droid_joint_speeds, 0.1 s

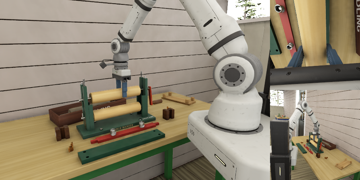R joints 50 28 111 0 40 -71, 376 -381 157, 1 -1 -100, 35 -94 1, 51. Torso joints 511. Base. Camera 449 494 390, -15 -96 -24, -99 16 -2

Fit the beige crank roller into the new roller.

[-0.02, 0.22, 0.03, 0.00, -0.25, 0.02, 0.63, 0.000, 0.000, 0.000, 0.00]
